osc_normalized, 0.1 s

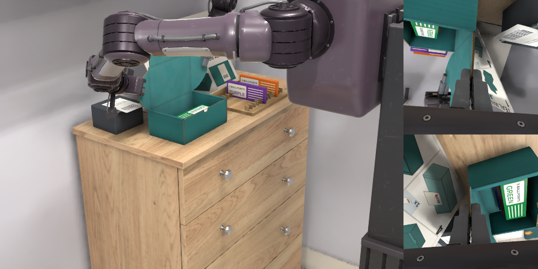R 666 -289 1117, 10 43 -90, -97 23 0, 2. L 662 17 1109, 22 -86 -47, 97 25 0, 2. Base. Camera -451 1144 1647, 57 -72 -40, -79 -61 -2

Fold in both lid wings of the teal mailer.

[-0.012, 0.004, 0.000, 0.010, 0.000, -0.006, 0.94, -0.015, 0.000, -0.003, -0.002, 0.004, 0.003, 0.94, 0.000, 0.000, 0.000]
